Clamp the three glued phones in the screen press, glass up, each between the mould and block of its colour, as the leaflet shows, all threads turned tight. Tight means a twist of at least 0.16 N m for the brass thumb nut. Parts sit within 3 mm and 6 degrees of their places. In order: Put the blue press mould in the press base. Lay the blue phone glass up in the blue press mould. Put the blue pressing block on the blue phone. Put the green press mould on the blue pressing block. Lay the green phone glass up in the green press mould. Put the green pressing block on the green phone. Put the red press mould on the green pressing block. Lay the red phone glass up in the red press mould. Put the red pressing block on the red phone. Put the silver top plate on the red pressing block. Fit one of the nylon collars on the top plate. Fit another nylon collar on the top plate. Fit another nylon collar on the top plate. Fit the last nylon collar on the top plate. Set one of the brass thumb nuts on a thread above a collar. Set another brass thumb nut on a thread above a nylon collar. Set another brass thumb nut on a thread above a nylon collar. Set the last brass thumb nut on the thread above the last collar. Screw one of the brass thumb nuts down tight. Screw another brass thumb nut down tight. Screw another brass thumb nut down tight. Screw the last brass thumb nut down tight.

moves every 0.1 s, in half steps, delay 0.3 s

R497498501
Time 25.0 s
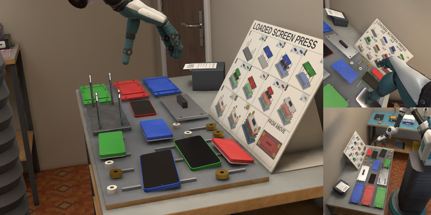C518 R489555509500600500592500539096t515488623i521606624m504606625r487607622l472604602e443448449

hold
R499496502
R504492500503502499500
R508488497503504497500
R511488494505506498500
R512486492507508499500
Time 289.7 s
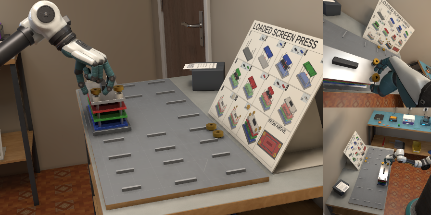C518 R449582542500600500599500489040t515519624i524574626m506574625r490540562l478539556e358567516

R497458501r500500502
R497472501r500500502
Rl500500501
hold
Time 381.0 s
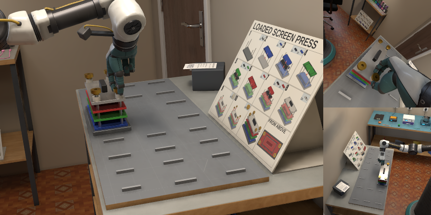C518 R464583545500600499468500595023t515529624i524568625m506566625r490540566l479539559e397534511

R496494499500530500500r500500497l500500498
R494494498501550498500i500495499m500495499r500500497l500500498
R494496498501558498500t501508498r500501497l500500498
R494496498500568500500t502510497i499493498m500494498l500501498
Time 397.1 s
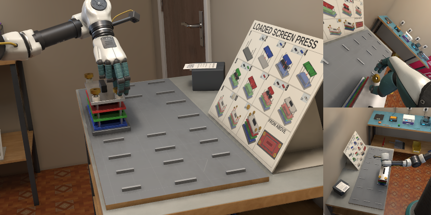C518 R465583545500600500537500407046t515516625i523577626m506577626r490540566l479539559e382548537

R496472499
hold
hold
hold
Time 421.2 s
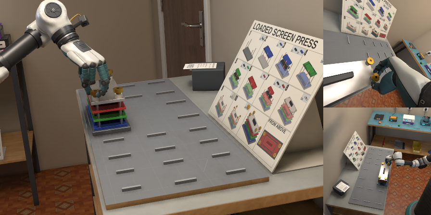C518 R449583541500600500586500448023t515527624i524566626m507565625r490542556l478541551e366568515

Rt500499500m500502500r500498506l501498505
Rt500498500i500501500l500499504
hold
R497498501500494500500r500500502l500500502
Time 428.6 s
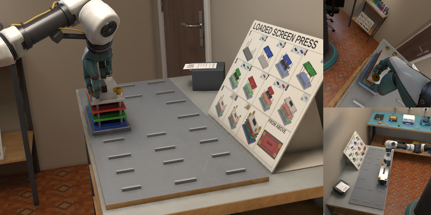C518 R449583541500600500469500595032t515523624i524570626m507571625r490540566l479539560e387545488

Rt500503499m500499499
Rt501508498i499497499m500497499r500500498l500501498
Rt501513496i499494498m499495498r500500497l501500497
Rm499494498l501500497
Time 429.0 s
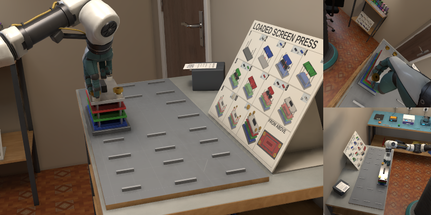C518 R449583541500600500469500595023t515528624i524565626m507566625r490540566l479539560e387545488

Rt500508498r500500497l501500497
R497496501500504500500r500500497
R498496499498536499500l500500498
R498496499498572499500i499495499m500496499r499500497l500500498
R496496499500588500500
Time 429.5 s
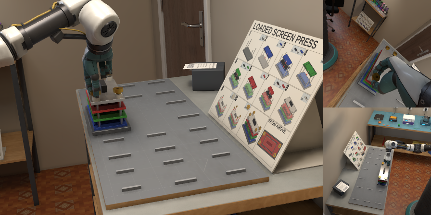C518 R449583541500600500469500595020t516530624i524565625m506566625r491540562l479539556e387545488

R496496499501588498500t500511497i499494498m500494498r500501497l500501498
R497498501501586498500t501511497i499493498
R497496501501588498500
R497496501500590500500t501510498r499501499l500501499
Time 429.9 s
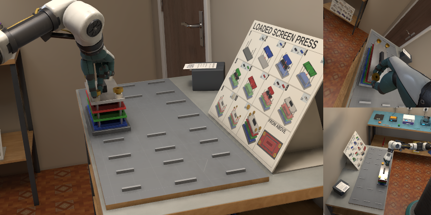C518 R449583541499600499511501599021t515530624i524565625m506566625r490540559l479539553e382545476

R497498501500592500500t501508498i499494499m500494498
R499496502500594500500t500507498i499495498m500495498r500501499l500501499
R500496500498596499500t500505499i499496499m500496499r500502499
R498496499498576499500t500504499i499497499r500501500
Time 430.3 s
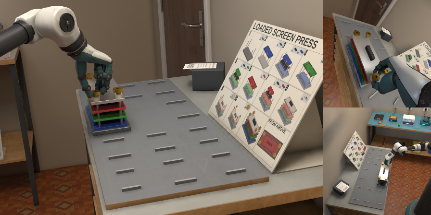C518 R449583541500600500568500573020t515530624i524565625m506566625r490541557l479540552e375549470

R498496499498540499500l500500501
Rt501505499r500500501
R497496497
Rt502507498
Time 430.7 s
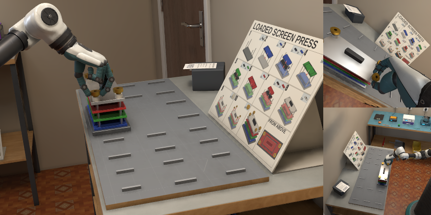C518 R449583541499600501598501518021t514530624i524565625m506566625r490543556l478541551e368564488

Rt501503499i499498499m500498499
Rt499500500i500499500m500499500
R498496499t499497500i500502500m500502500
Rt499495500i500504500m500504500
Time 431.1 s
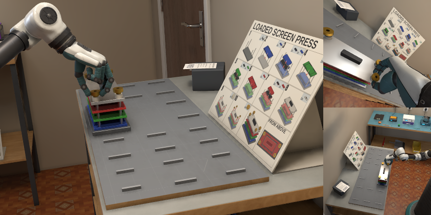C518 R449583541499600500599501513021t515530624i524565625m506566625r490543557l478541552e367565490

Rt500496500m500504500
Rm500502500
Rt501499500i500501500r500499502l500499502
Rt501499500r500498504l501499504
Rr500499502l500500503
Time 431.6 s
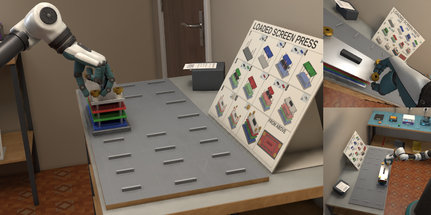C518 R449583541499600500599501513029t514525624i524569625m506570626r490543557l478541552e367565490

Ri499501500r500498504l501499504
Rl501498503
R499496504r500498503l501499503
R498496506r500500502
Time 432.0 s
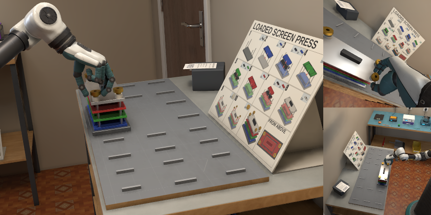C518 R449583541499600500599501513031t515524624i524569625m506570626r490541560l478541555e367565490

Rl500500501
Rr500501501l500500501
Rr500501501
Rr500501501
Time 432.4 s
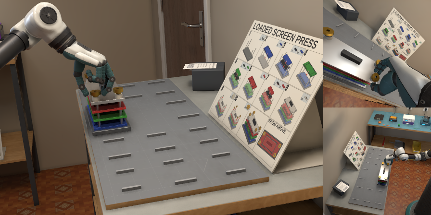C518 R449583541499600500599501513032t515524624i523570625m506570626r490539564l479539559e367565491

Rt500504500i500491500m500494500r500500501
hold
Ri500495500m500494500
Rt500503501i500501500m500500499
Rt500503500
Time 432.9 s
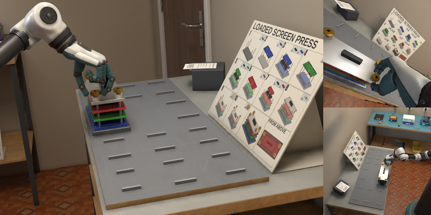C518 R449583542499600500599501513029t515525624i523568625m506569626r490540566l479539560e367565491

Rt500500499i500498500m500498500
Rt501511497i499492498m499491498r500500499l500500499
Rt502521493i498487496m499487495r500500497l501500497
Rt502523492i498486495m499486494
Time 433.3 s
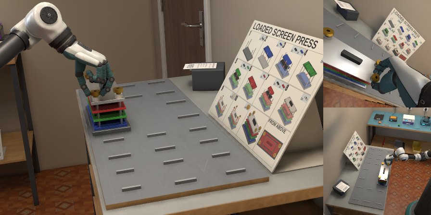C518 R449583542499600500599501513023t515528625i524566626m507567625r490540566l479539560e367565491

Rt502525491m500486494r500500497l501500497
Rr500500497
Rt502525490i498487496r500500497l500500498
Rt502526490m499485494r500500497l500500498
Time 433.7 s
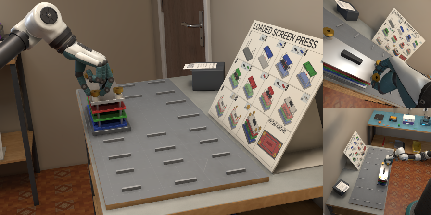C518 R449583542499600500599501513019t515530624i524563625m506565625r490540563l479539557e367565491

Rt502528489i498486495r500500497l500501498
R497496501500512500500i497485494m499484493l500501498
R497498501500534500500i497485495r500501498l500501498
R497498501500550500500t503527489i497486495
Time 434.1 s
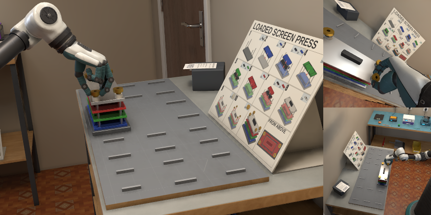C518 R449583542499600500599501513018t516531624i524563625m507565625r491540560l479539554e367565491

R498496499498556499500
R498496499498546499500t505526490i498488496r499501499l500501499
R496496499498524499500
Rt508525490i498489496m499484493r499501499
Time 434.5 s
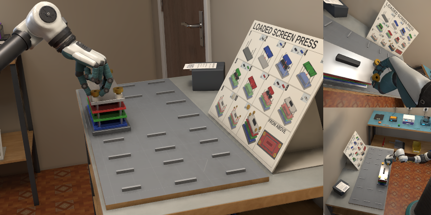C518 R449583542500600501600501493018t513531624i524562625m507565625r491540557l479541552e366568499

Rt509523491i498490496r500502499
Rt509523492m498485494
R497496497500518500500t509522492i498491497m498485494
R499496497500548500500t508524492i498490497
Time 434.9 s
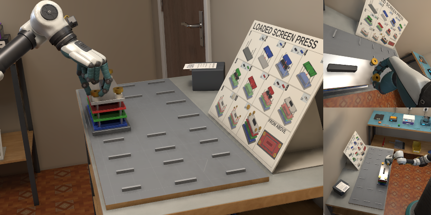C518 R449583542500600500596500472018t511531623i524561625m507566626r490541556l478542551e365569507

R498496499500552500500t508524491
R498496499500530500500
Rt511523491i497490496
hold
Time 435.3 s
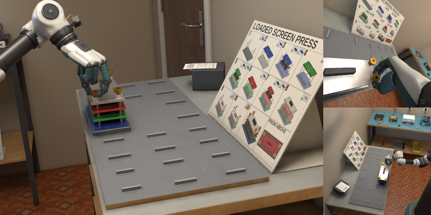C518 R449583542500600500591500458018t512531624i525562625m506565625r490543556l478542551e366568512

Rt512522492i497491497
R496496499498518499500t513523492
R499496497498546499500t513524491i497490497
R499496497500552500500
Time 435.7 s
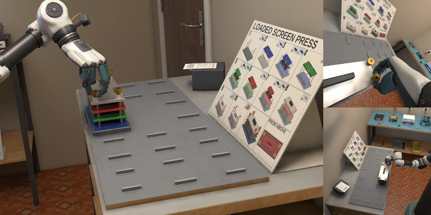C518 R449583542500600501585500447017t510531623i525561625m506565625r490543556l478542551e366568515

R496496499500532500500
hold
Rt514523492
hold
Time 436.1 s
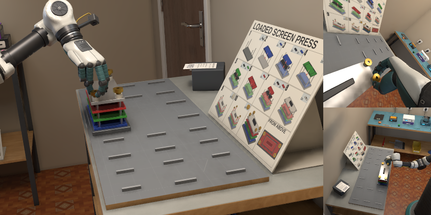C518 R450583542500600500570500429018t511531623i524560625m506565626r490543556l478542551e368566522

Rt508512497i498496498m500492497
Rt499500500i500499500m500499500
Rt500498500i500502500m500502500
Rt501496500i500504500m500504500
Rt503494500i500509500m500506499r500499502l500499501
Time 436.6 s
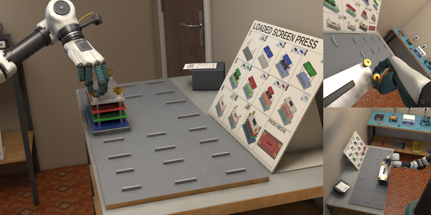C518 R450583542501600500567500426018t511530623i524560625m506566626r490543556l478542551e368566523

Rt504495501i499508500m500503500r500497503l501497503
Rr500498506l501498505
R499498502t502499500i499501500m500499500r500499504
Rl500500502
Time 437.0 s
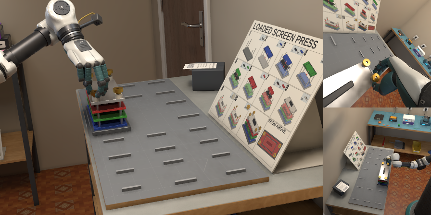C518 R449583542500600500567500425028t511526624i525566625m506570626r490543556l478541551e368566522

Rt501501500r500500502l500500502
R496496499500480500500
R494496498500446500500r500500502
R493496495500422500500r500500502l500500502
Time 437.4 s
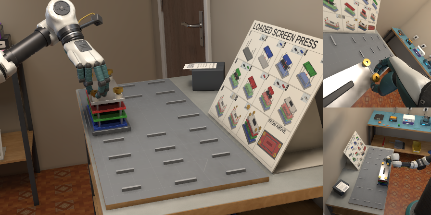C518 R449583542500600500567500425033t514523624i524571625m506571625r490540561l479539556e368565523

R495494496500412500500r500500502
R496494500500410500500r500500502
R496496505500410500500
R495496507503432499500
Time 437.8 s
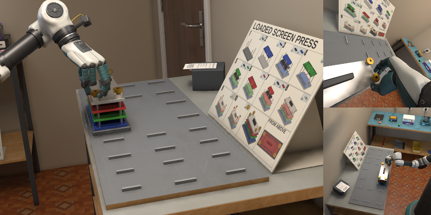C518 R449583541500600500587500451032t515524624i524570625m506571625r490540564l478539558e366568513

R496496505503466499500
hold
hold
R499496502
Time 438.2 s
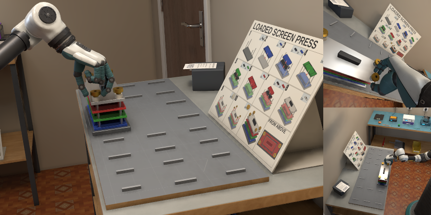C518 R449583541500600500600500509032t515524624i524570625m506571625r490540566l478539559e367566493

hold
hold
R501498498
R502498501
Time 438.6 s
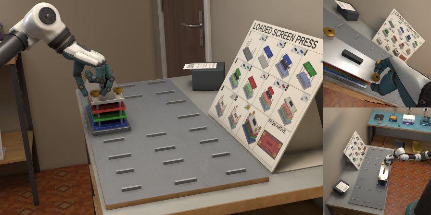C518 R449583542500600500599500514032t515524624i524570625m506571625r490540566l478539559e367565491

hold
hold
hold
Rt500505500i500495500m500495500
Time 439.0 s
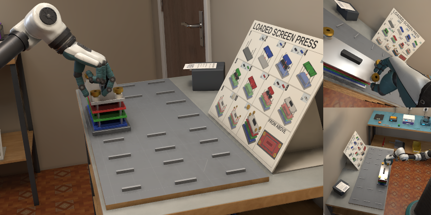C518 R449583541500600500599500513032t515524624i524570625m506571625r490540566l478539559e367565490

hold
Rt500505500i500495500m500495500
Rt500504500i500495500m500495500
Rt500501500i500499500m500499500
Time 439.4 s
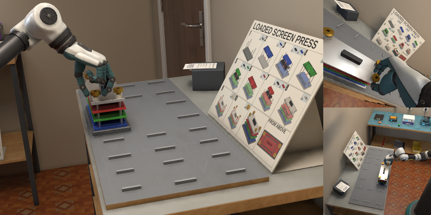C518 R449583542500600500599500513027t515526624i524568625m506568625r490540566l478539559e367565491

Rt501512496i499495498m500494497r500500499l501500499
Rt503525491i498489496m500489495r500500497l501500497
Rt504533486i497484494m500485493
Rt504531487r500500497l501500497
Rt504531487i498484494m499485493r500500497
Rr500500497l501501498
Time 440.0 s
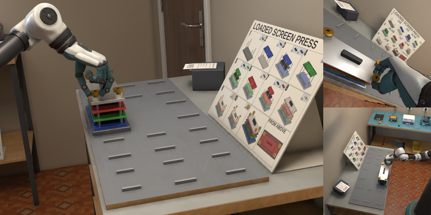C518 R449583542500600500599500513020t515530624i524564625m506564625r490540564l479539558e367565491

Rr500500497l500500498
hold
Ri497485495r500501497l500500498
R500496500500504500500
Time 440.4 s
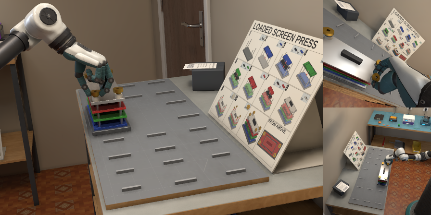C518 R449583542500600500599500514018t514531624i525563625m505564625r490540561l479539555e367565490

R500496500500524500500
R499496502500544500500i496486495m500486494r499501499l500501499
R499496502498556499500t506530488
R500496500498554499500t508529488i497487495m500486494r499501499l500501499
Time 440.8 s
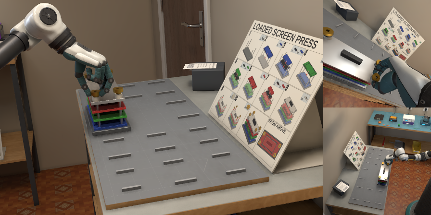C518 R449583541500600500599500511018t514530624i525563625m505563625r491541557l479540552e367565491

R500496500500536500500t510528489i498488496m500486494r500501499l500501499
Rt513527490m499486494r500502499
Rt514526491i498490497l500501500
Rt515525491m499487495
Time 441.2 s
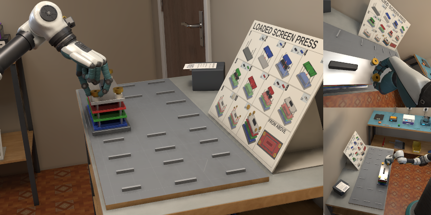C518 R449583542500600500597500475017t508531623i524561624m506564625r490542556l478541551e365569504

R498496499498506499500t515525491i497491497
R500496500498532499500t515524492m500488495
R500496500500554500500t516523492i497491497
R499496502500544500500i498491497m499489496
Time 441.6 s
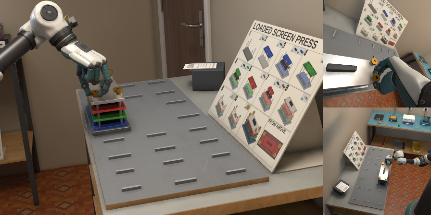C518 R449583542500600501596500472018t508530623i525561625m506564625r490543556l478542551e365569506

Ri498492497m499488495
Rt508525490m499486494
Rt508527490i498492497
R497496497500506500500t508528489i498491497m499485493
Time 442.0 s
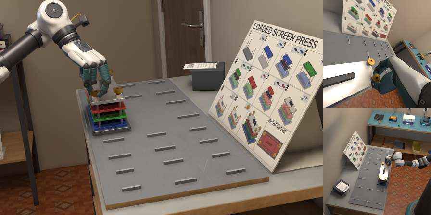C518 R450583542500600500585500447018t516530624i523560624m506565625r490543556l478542551e366568515

R497496497499532502500t508529489m499484493
R499496497499556502500
R499496497500546500500
R495496496498520499500
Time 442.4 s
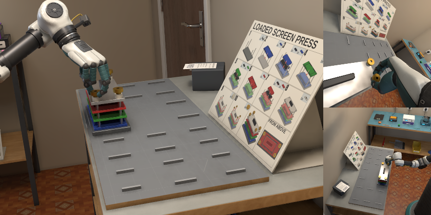C518 R450583542500600501583500445018t515530624i523560624m506565625r490543556l478542551e366568516

Rt500522491m499481492
Rt499521492i499495498m499482493
Rt499515495i499496499m500487495
Rt500506499i500499500m501496499
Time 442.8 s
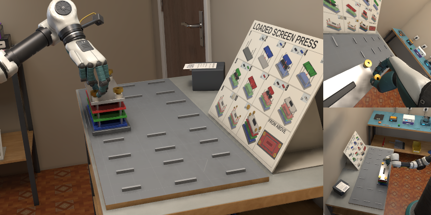C518 R450583543501600500567500426013t522534623i523558624m506566625r490543556l478542551e368565523

Rt500499500i500501500m500501500
Rt500498500i500503500m500503500
R493498495t500496499i500505499m500505499
Rt497485500i499516500m500513499r500498504l500498504
Rt494483500i500518501m500508500r500499503l500499503
Rt494488500i500512501r500498506l501498505
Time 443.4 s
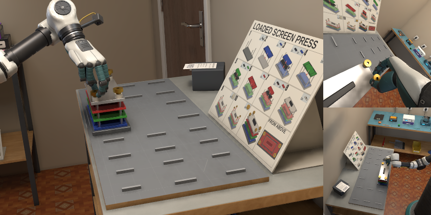C518 R450583542501600500567500426018t522531624i524560624m506567626r490543556l478542551e368565523

Rt496497500i500503500r500499504l501500503
Rt498502500r500500504l500500503
Ri500499500r500500502l500500502
Rr500500502
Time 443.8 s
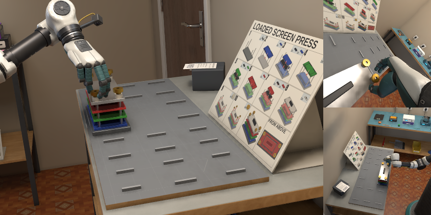C518 R450583541500600500567500425048t517515624i523578625m506577625r490542560l478540555e368565523

Rl501500501
R498494499r500500502l501500501
R498490499r500499501
R497476501r500499501l500499501
R496462500
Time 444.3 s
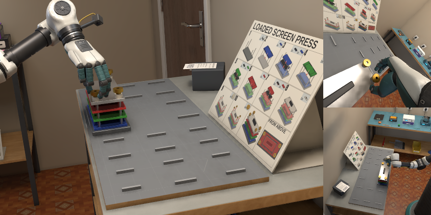C518 R450583542500600500567500426045t515517624i523577625m506577626r490541565l479540558e368565523

R498458499
R498466499
R496480500
hold
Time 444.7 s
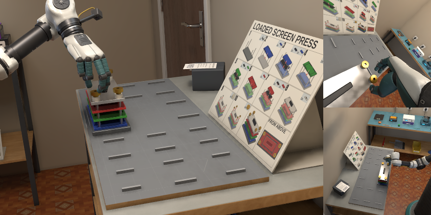C518 R450578542500600500567500426045t515517624i523577625m506577626r490540566l478539559e370564523

R497496501
hold
hold
hold
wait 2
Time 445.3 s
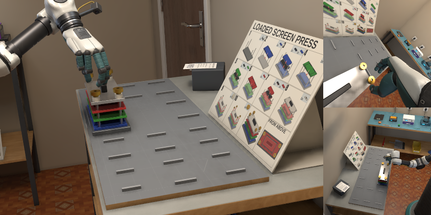C518 R450575542500600500567500426045t515517624i523577625m506577626r490540566l478539559e371563524

hold
R496496500
hold
R496496500
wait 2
R497496507500494500500t500488500i500512500m500512499
R499496519500484500500t500487500
R501496535500468500500t500490500m500509500
R503496546500454500500
R503496557500444500500
R505496562501438498500
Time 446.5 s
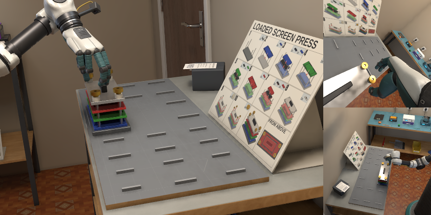C518 R450575543500600500571500429064t515508624i523587625m506586625r490540566l478539559e370563525

R506496565503436499500
R505496567502436501500
R505496567500434500500
R506496565501434498500
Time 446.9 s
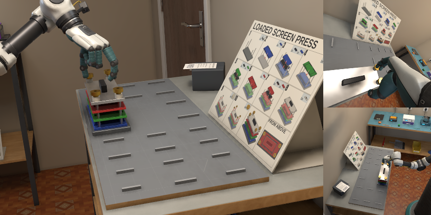C518 R451575555500600500592500461070t515504624i523589625m506589625r490540566l478539559e368564527

R504496564501436498500
R504496564500436500500
R506496565502436501500
R506496565503436499500
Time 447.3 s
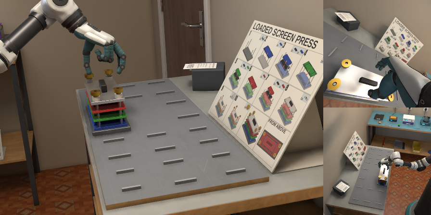C518 R453575569500600500600500508070t515504624i523589625m506589625r490540566l478539559e368564529

R504496564501436498500
R504496564500436500500
R506494565502436501500
R507496563502436501500
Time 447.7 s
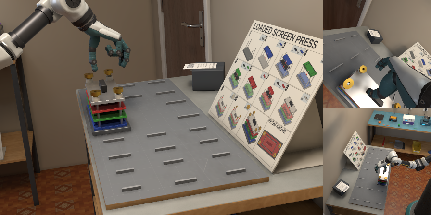C518 R455575583500600500585500553070t515504624i523589625m506589625r490540566l478539559e372559533

R506496561500438500500
R506496561501442498500
R504506549501452498500
R500520537500462500500
